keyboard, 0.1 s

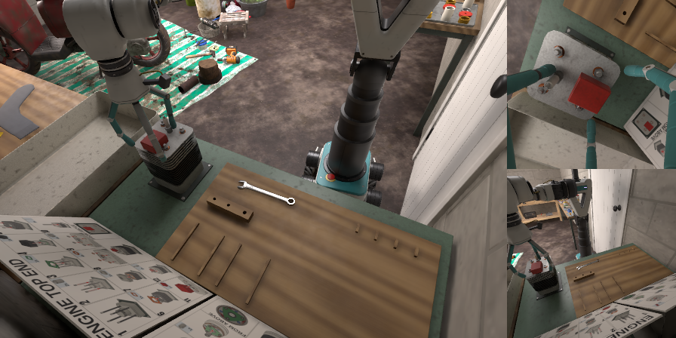R -281 483 488, 0 100 0, -52 0 -86, 113, tips 0 -66 199, 54 31 200, -53 30 199. Base. Camera 662, -6 78 62, 100 7 0

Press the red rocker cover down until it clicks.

> s1 x13 thumb 0 2 1
